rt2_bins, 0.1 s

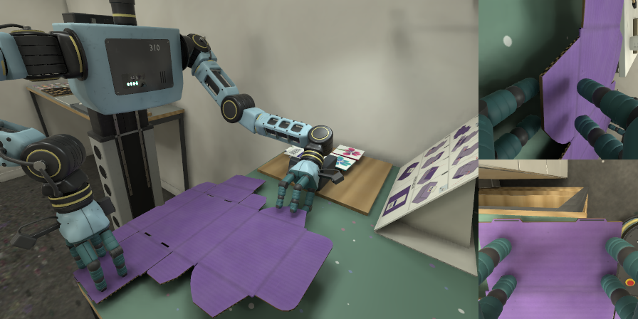R 408 -322 21, 21 0 -98, -98 0 -21, 78, tips 19 -47 131, 19 47 131, -19 47 131, -19 -47 131. L 616 33 50, 10 -85 -52, -15 -53 83, 30, tips 19 23 131, 19 -23 131, -19 -23 131, -19 23 131. Base. Camera 803 -405 416, -55 70 -45, 77 63 3

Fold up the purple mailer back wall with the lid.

0 128 128 128 128 128 128 101 128 128 128 128 130 128 128 129 128 128 127 128 128 128 128 129 126 128 208 128 128 128 128 128 128 128 128 128 128 128 128 128 128 128
